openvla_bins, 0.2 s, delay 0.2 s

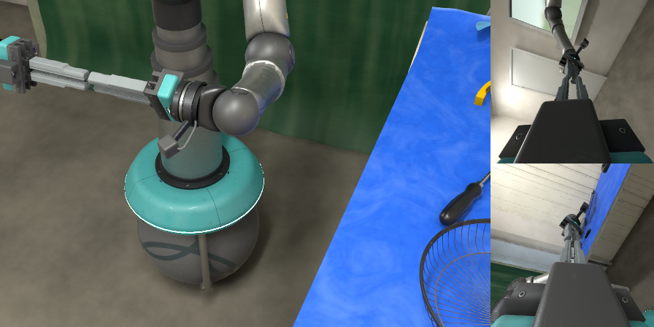R -258 -132 1049, 93 23 -27, -5 84 54, 6. L -226 -125 1041, -93 -22 28, 17 41 90, 13. Camera 823, -2 -73 -68

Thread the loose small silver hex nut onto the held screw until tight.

128 128 128 50 109 150 0 128 128 128 206 147 105 43
